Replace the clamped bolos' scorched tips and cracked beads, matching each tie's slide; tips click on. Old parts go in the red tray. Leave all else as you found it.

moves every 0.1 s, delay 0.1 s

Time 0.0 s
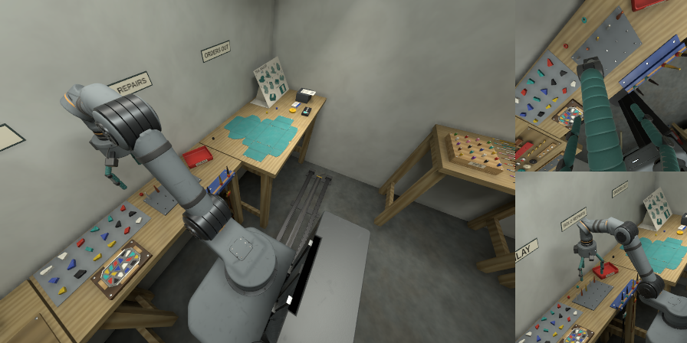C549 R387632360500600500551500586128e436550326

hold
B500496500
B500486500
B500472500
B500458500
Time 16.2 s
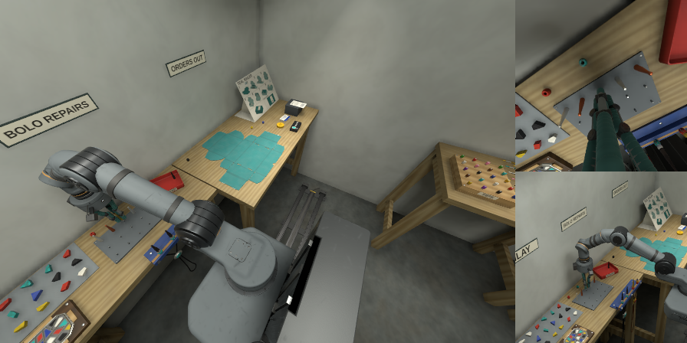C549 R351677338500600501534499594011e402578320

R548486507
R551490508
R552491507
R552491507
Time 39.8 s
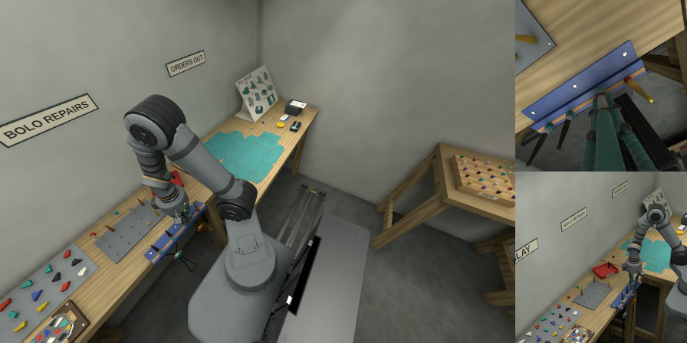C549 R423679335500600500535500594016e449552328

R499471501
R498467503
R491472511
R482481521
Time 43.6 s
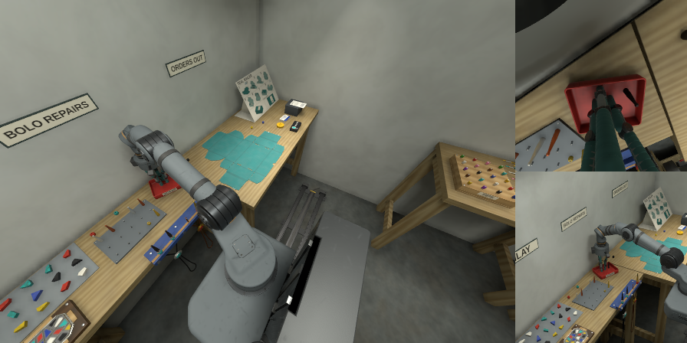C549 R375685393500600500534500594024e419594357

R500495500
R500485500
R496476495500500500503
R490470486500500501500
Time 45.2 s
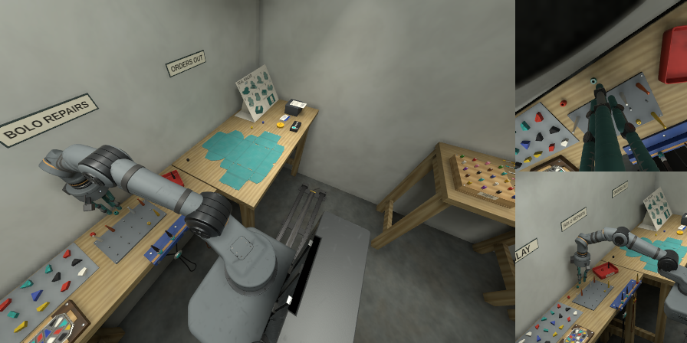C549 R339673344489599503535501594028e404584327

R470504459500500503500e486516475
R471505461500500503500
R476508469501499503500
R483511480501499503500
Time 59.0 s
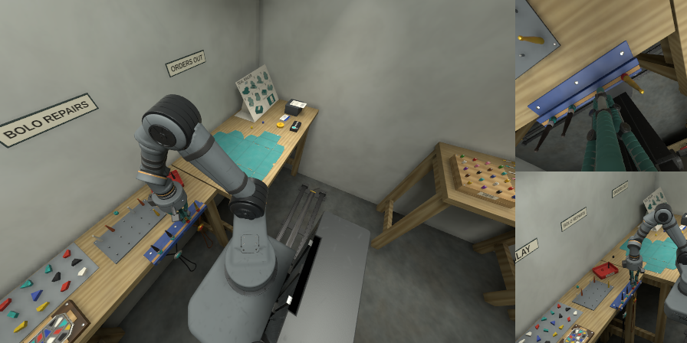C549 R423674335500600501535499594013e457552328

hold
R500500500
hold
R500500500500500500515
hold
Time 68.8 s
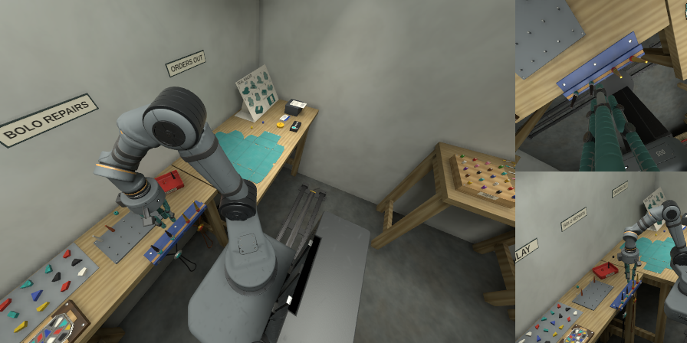C549 R415654321501600501535499594028e462545320

R497536495e480514499
R500536499
R501528501
R500517501
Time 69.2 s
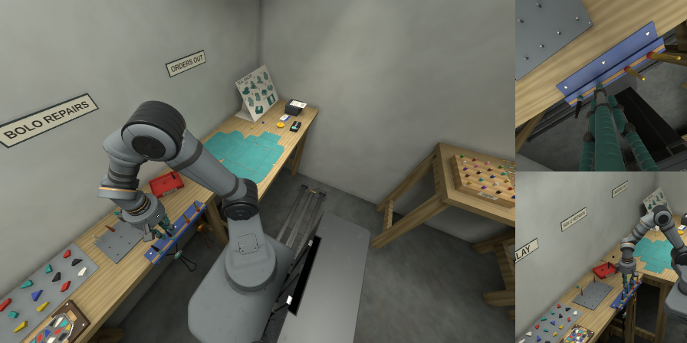C549 R412668317501600501535499594028e452551318

R500507500
hold
hold
hold
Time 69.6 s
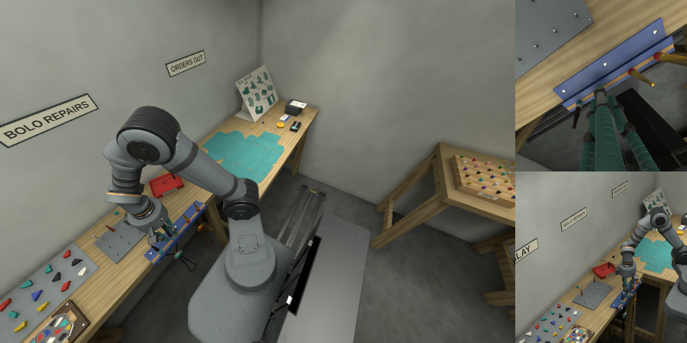C549 R412672317501600500535499594028e449553318

hold
R501500499
R501500498500500500472
hold
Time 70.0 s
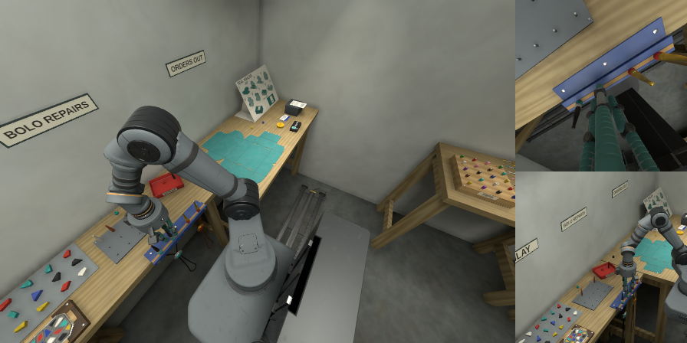C549 R412672316501600500535499594028e450553318

hold
hold
hold
hold
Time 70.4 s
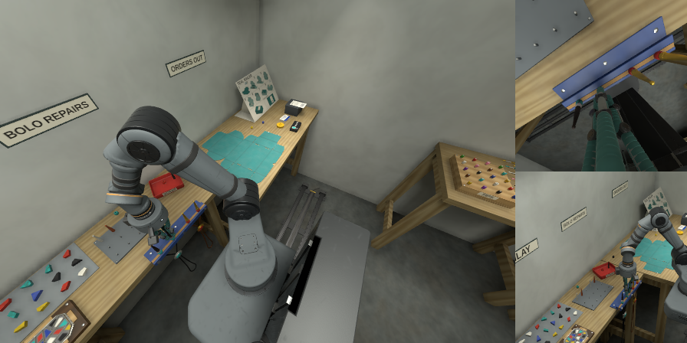C549 R412672316500600500535500594011e450553318

hold
hold
R500499500
R500494500
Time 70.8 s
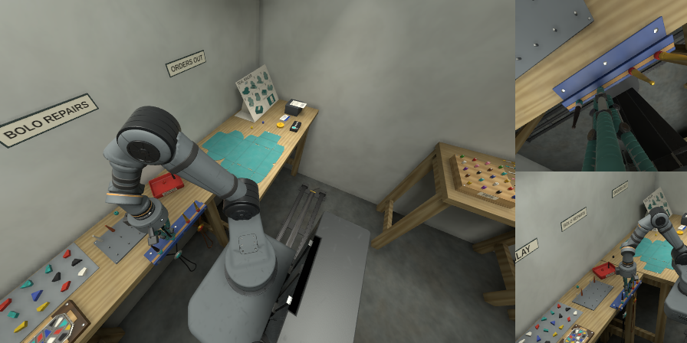C549 R412672316500600500535500594011e450553318

R500487500
R500477501
R498472505
R490479518
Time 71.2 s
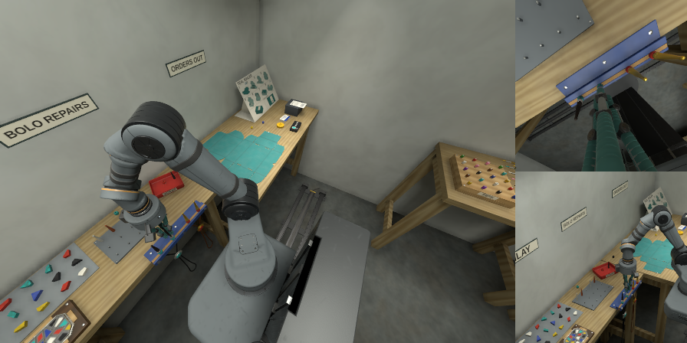C549 R412666317500600500534500594011e453550318

R481487531
R476496539
R474501543
R473503544
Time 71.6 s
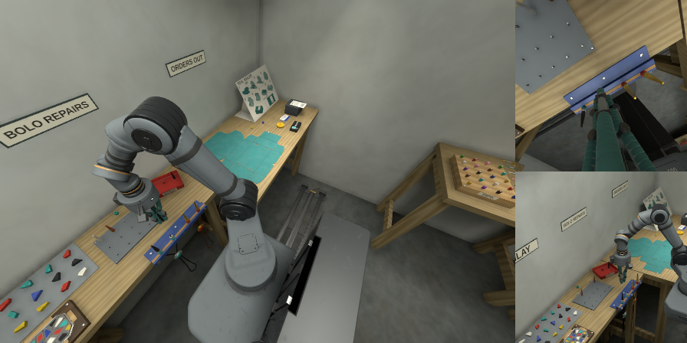C549 R404661330501600499535500594011e451551324

R472503545
R472503545
R472504545
R472504545
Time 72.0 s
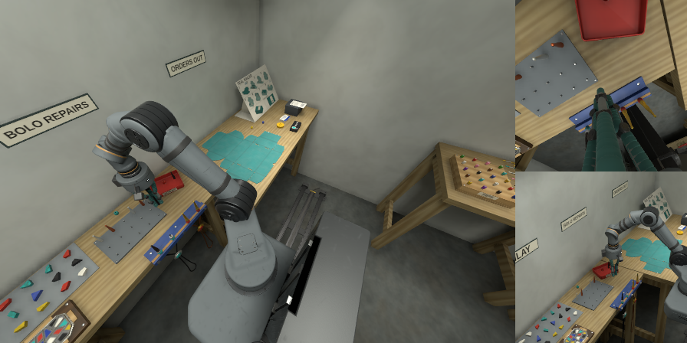C549 R392662350501600499535500594011e441558333

R473503545
R473503544
R472503545
R472505543
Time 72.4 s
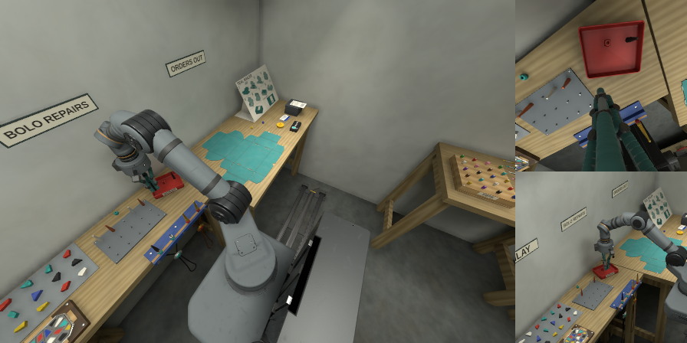C549 R380664370501600499534500594011e430568343

R474506540
R481509529
R489512516
R495508506501500501500
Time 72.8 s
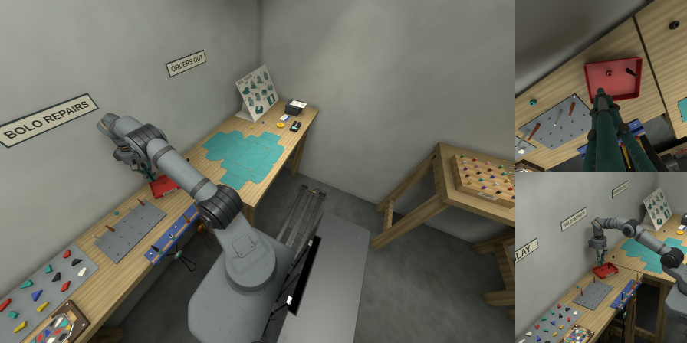C549 R371668385501600499534500594011e419584351

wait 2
R500500500
R500500500
hold
R500501500
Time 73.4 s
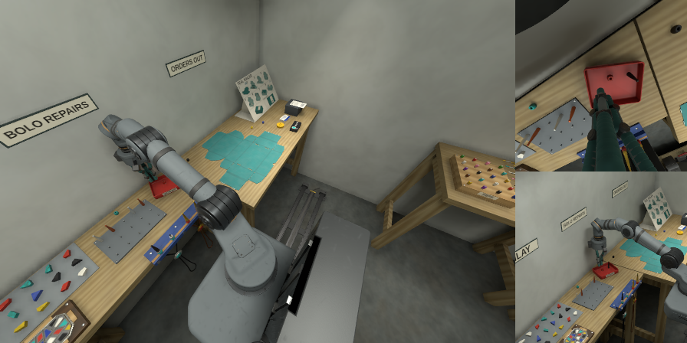C549 R370669386500600500534500594011e418586352

R499509501
R499518502
R499528502
R499532500
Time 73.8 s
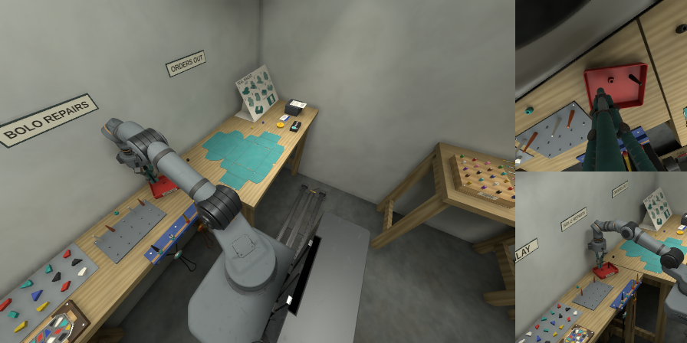C549 R370674386501600500534500594011e417588352

R499527500
R499517500
R500508501
hold
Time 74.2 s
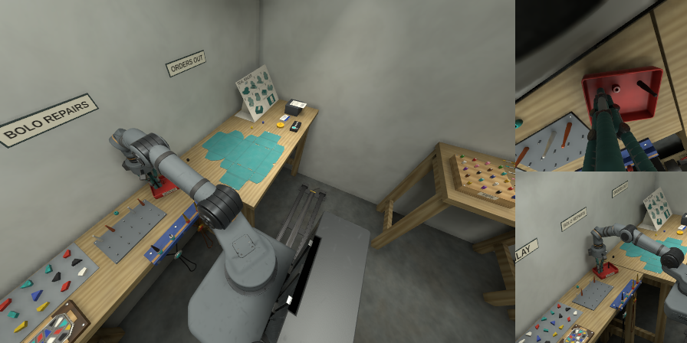C549 R370684386500600500534500594011e416594353

hold
hold
R500500500500500500510
R500500500500500500509
hold
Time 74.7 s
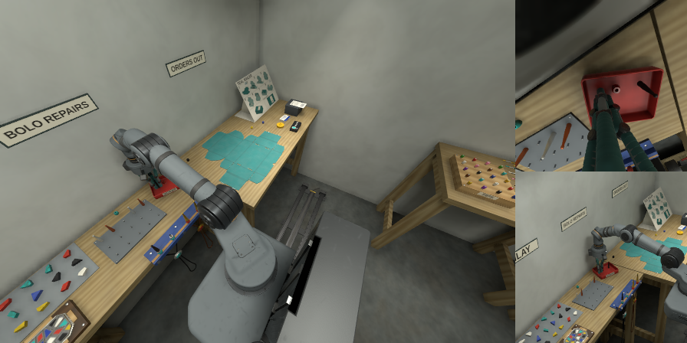C549 R370684386500600500534500594011e416594354

hold
R500494500
R500484500
R500473499
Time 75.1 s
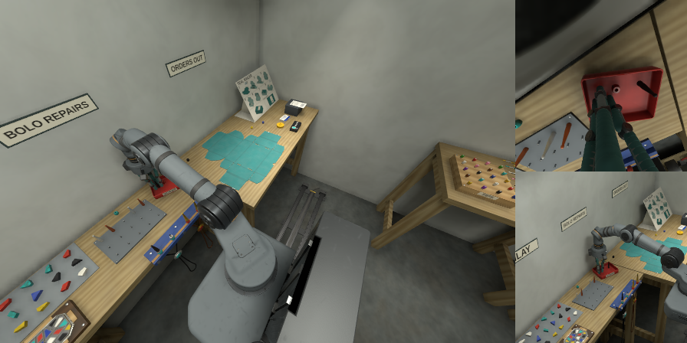C549 R370684386500600500534500594020e416593353

R500464499
R504464493e508480495
R512471482
R520481470500500499508
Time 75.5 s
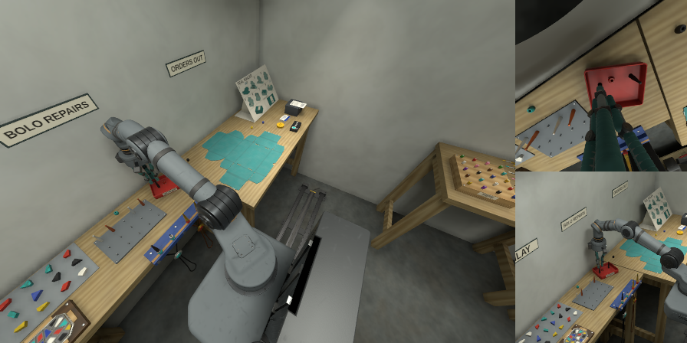C549 R370670385500600500534500594020e419586352

R525490460
R528496454
R530499453
R530499453
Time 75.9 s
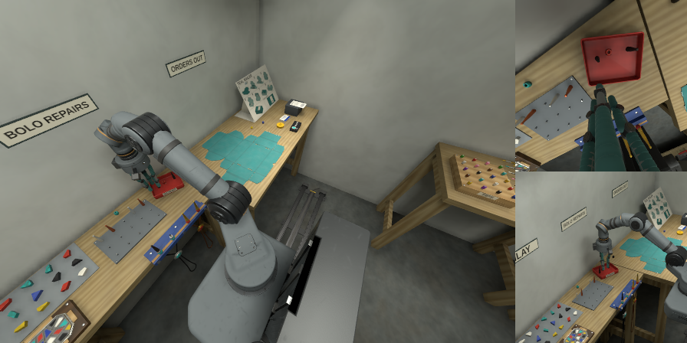C549 R380664369500600501534499594028e430569343

R530499452
R529499453
R529500454
R529500453
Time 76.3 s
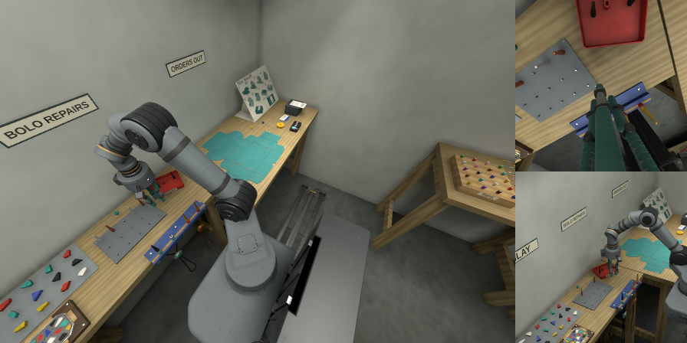C549 R393664348500600501535499594028e441558333

R529499453
R528501454
R528504455e519494482
R523511463e512500486
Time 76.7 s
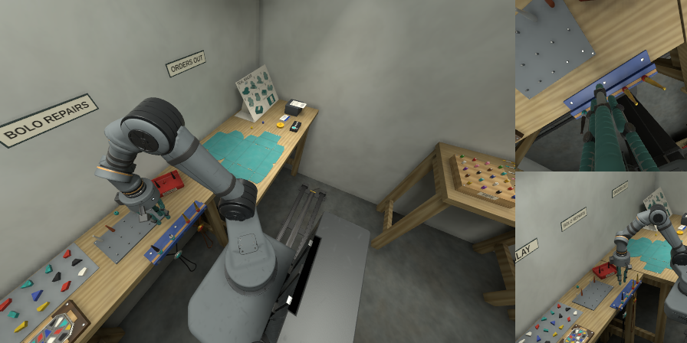C549 R405663328500600501535499594028e450551323

R515521477e497505491
R506527489e485508495
R501526496
R500518499499500500500
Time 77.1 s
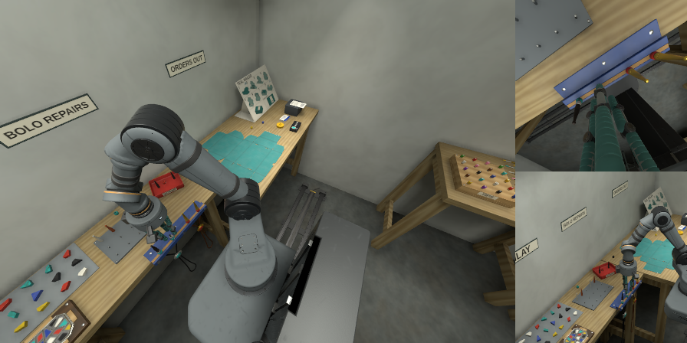C549 R412671316500600501535499594028e450552318

hold
hold
hold
hold
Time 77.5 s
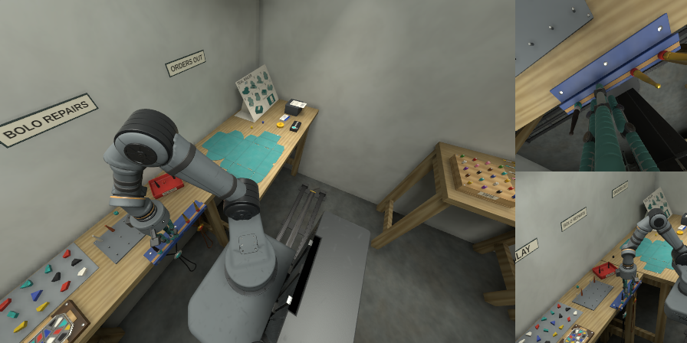C549 R413675316500600500535500594028e448554318

hold
R499500500
R498501501500500500482
hold
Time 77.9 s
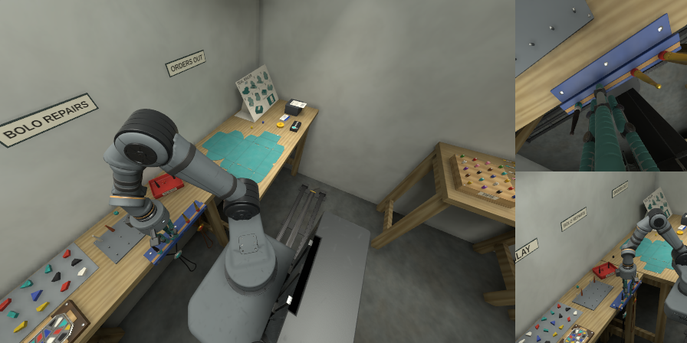C549 R412676316500600500535500594028e448554318

hold
hold
hold
hold
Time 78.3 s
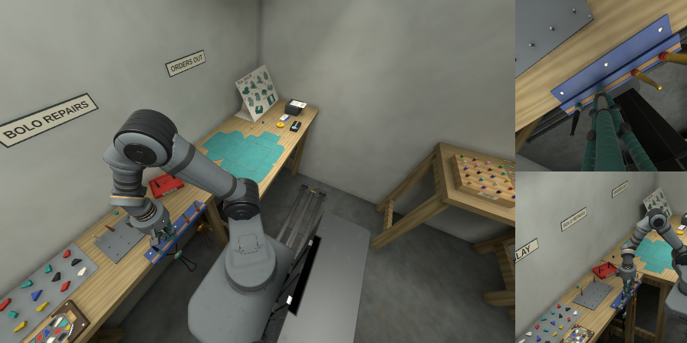C549 R412676316500600500535500594013e447554318

R499498500
R499491500
R499483500
R497476501
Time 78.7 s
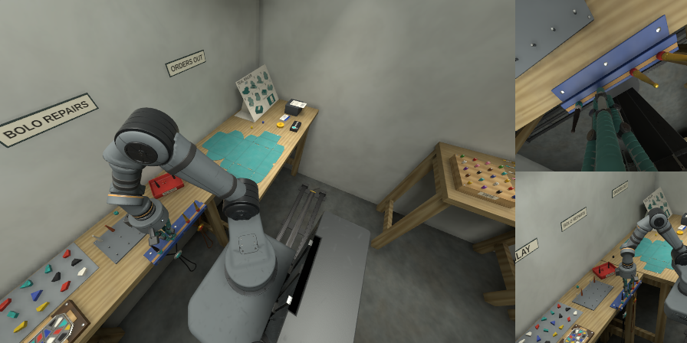C549 R412673316501600500535500594013e448553318

R493474504
R481482510
R470493516
R461503520
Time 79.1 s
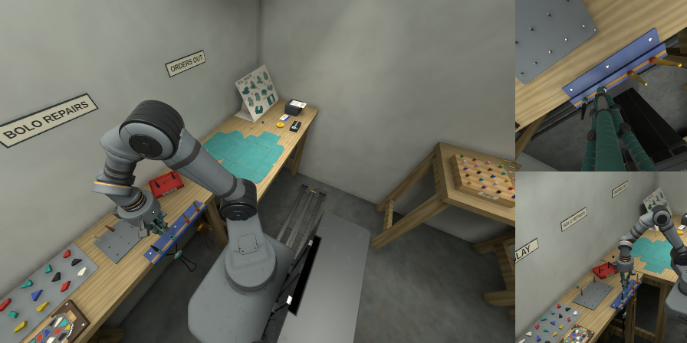C549 R406664319500600500535500594013e451550319

R457508522
R457510523
R459511523
R464514520
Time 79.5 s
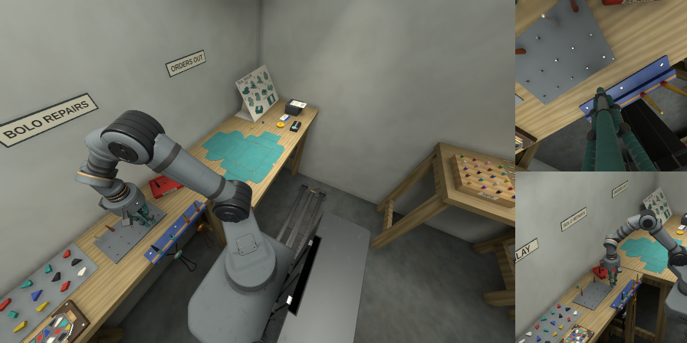C549 R388668329501600499535500594013e437557323

R471516516
R483517509
R494515503
R499509500
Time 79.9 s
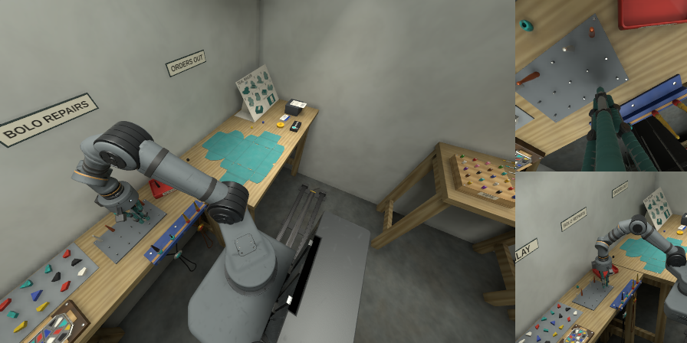C549 R378675335501600500535500594013e426566326

hold
hold
hold
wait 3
R501508500
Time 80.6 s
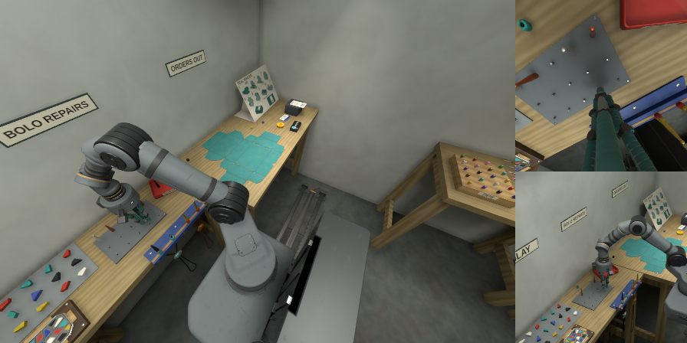C549 R378676334500600500535500594013e425567326

R501516499
R501518499
R500515500
R500509500
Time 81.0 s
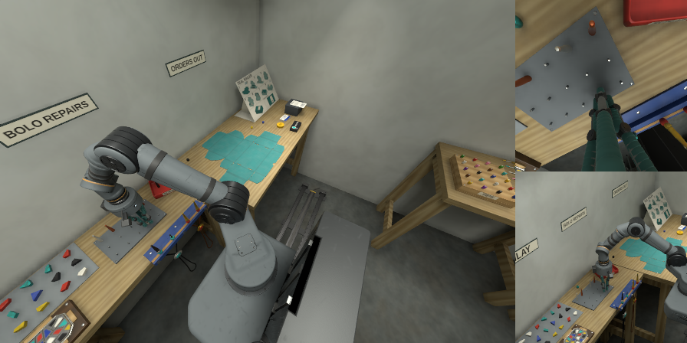C549 R379682334501600500535500594013e423569327

R500503500
hold
hold
R500500500500500500515
hold
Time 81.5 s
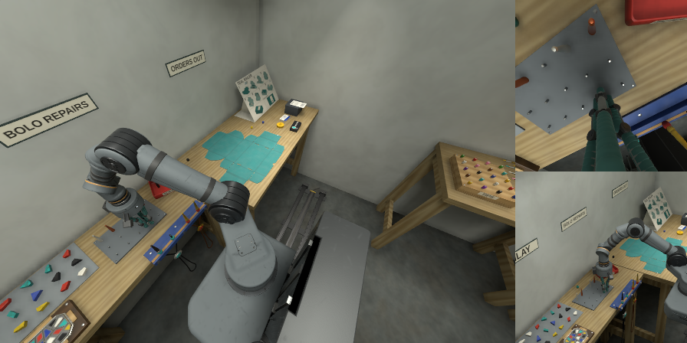C549 R378684334500600500535500594013e422571327

hold
hold
hold
hold
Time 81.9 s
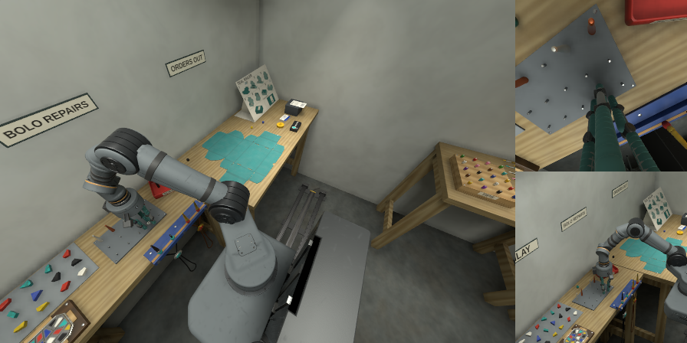C549 R379684334500600500535500594028e422571327

R500495500
R501486500
R508478496
R520474489
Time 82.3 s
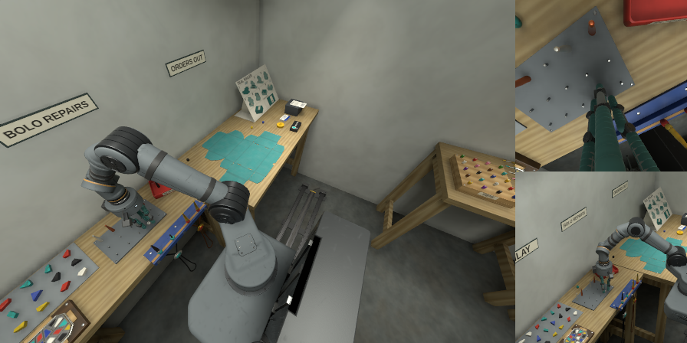C549 R379681334500600500535500594028e424569327

R532475483
R541481479
R545487477
R546488476e538480490
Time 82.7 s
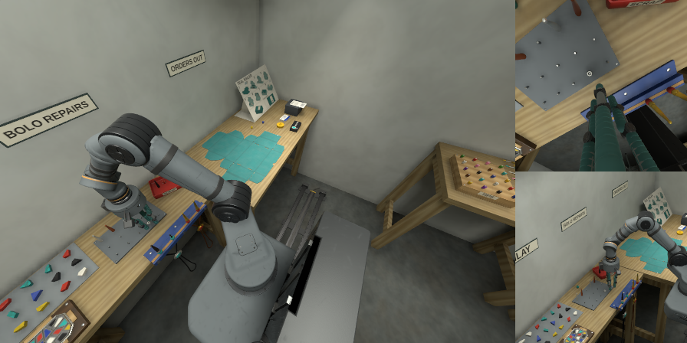C549 R391671328499600501535500594028e436558323

R543491478e535485492
R537497481
R524509487
R510523493
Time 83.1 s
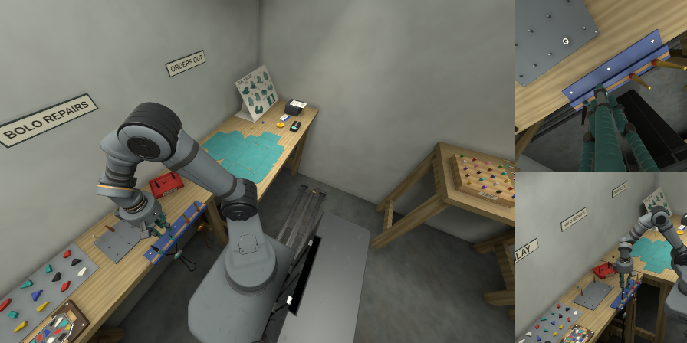C549 R409667318499600501535500594028e451551319

R503528498
R500525500
R500516500
R501507500
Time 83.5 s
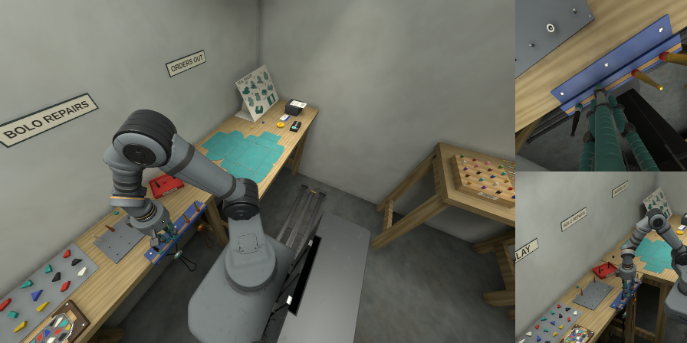C549 R412677316500600500535500594028e446555318

hold
hold
hold
hold
R499500500500500500484
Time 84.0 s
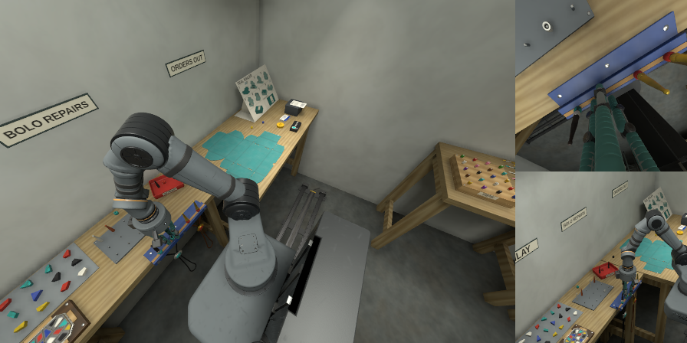C549 R412679316500600500535500594028e445556318

hold
hold
hold
hold
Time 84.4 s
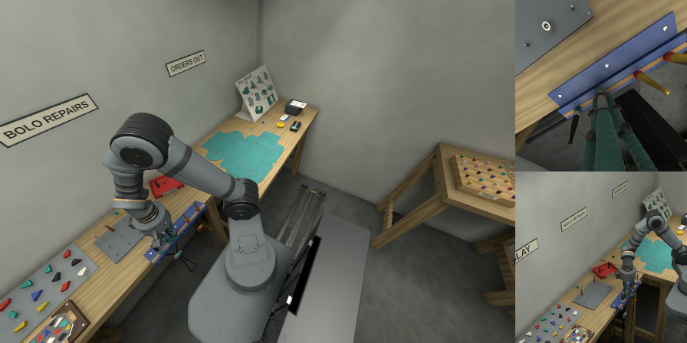C549 R412679316501600500535500594016e445556318

hold
R500494500
R500483500
R499473500
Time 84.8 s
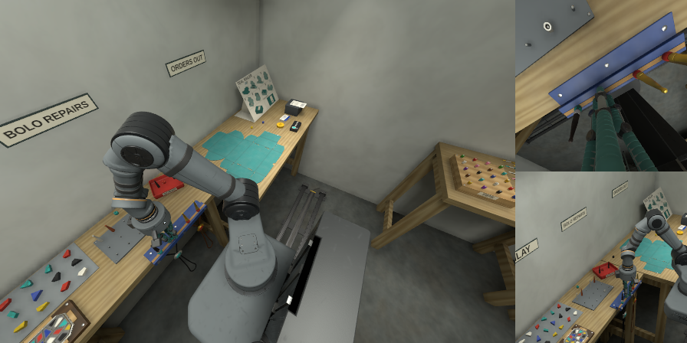C549 R412677316500600500535500594016e446555318

R499467502
R495469511
R490477527
R486489539
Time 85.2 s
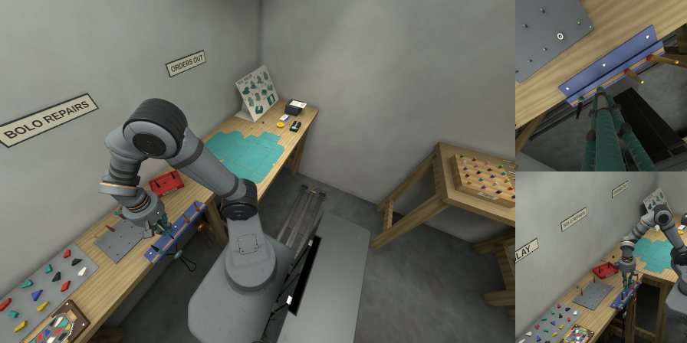C549 R411664320500600500535500594016e453549320

R482497548
R480501551
R481502551
R481502552
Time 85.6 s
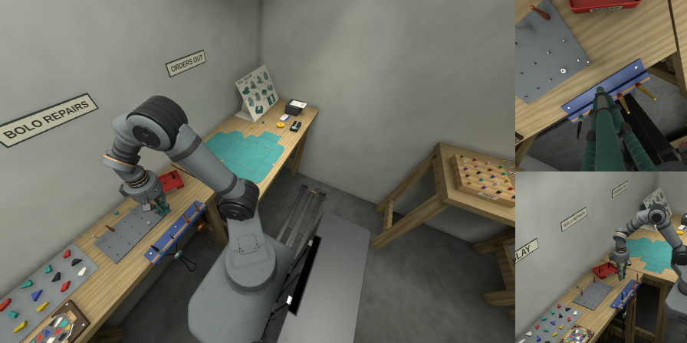C549 R403663340501600499535501594016e450552328

R480503551
R480503551
R480503552
R480502552
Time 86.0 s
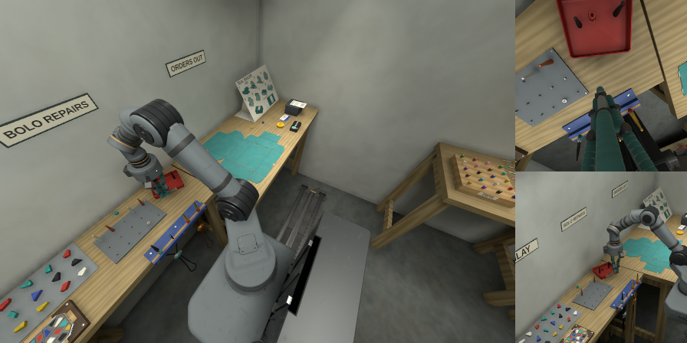C549 R395664363501600499535501594016e442559339

R480502552
R480503550
R481504549
R484507541
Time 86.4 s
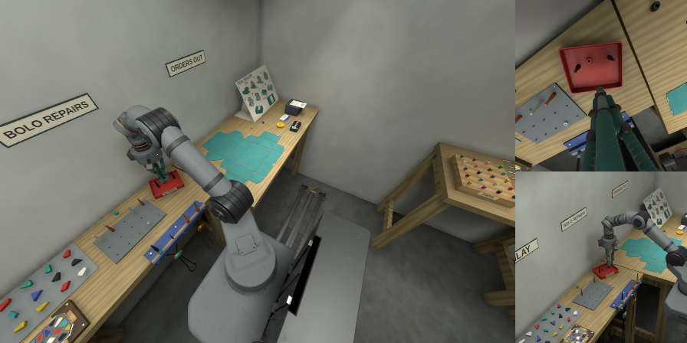C549 R386665385501600499535501594016e433571351

R489511526
R494510512
R498505504
hold
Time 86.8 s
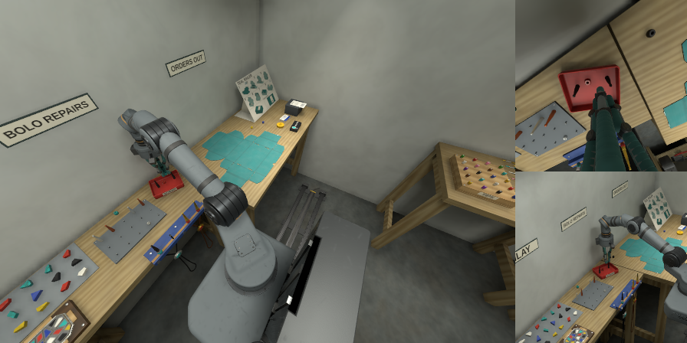C549 R383669395500600500534500594016e427583358

hold
R499509500
R499520500
R500529500
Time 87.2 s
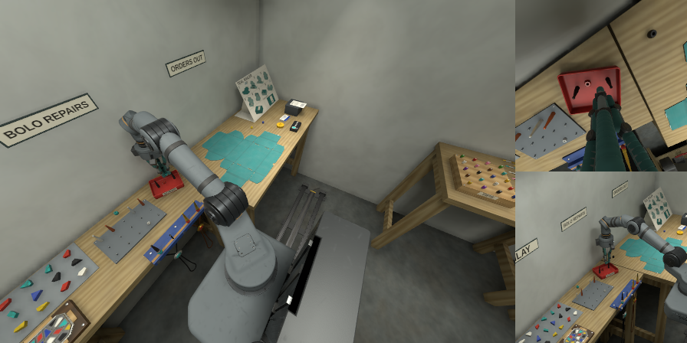C549 R382671395500600500534500594016e426583358

R500531501
R500526500e501515504
R499517500
R500507500
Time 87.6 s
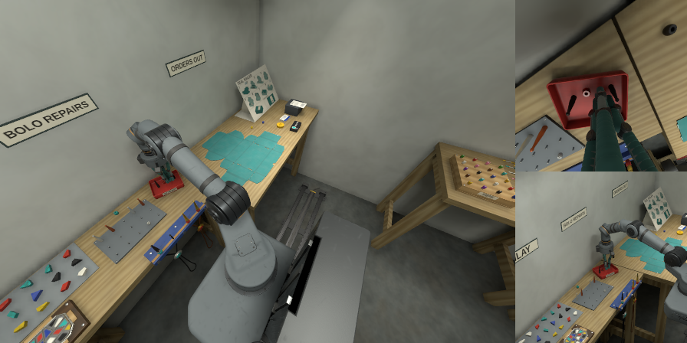C549 R383684395501600500535500594016e426589360

R500502500
hold
hold
R500500500500500500510
R500500500500500500509
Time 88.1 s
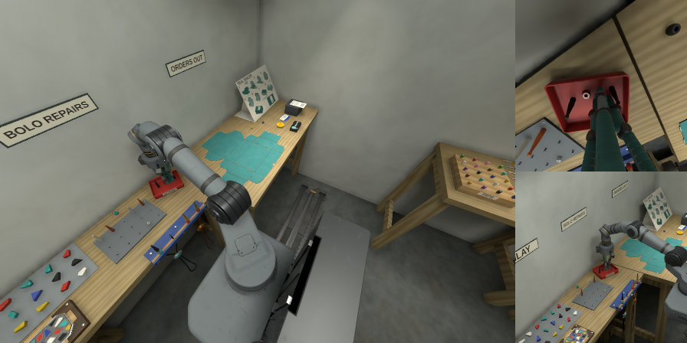C549 R382685396500600500535500594016e426591360

hold
R500500500
R500494500
R500484500
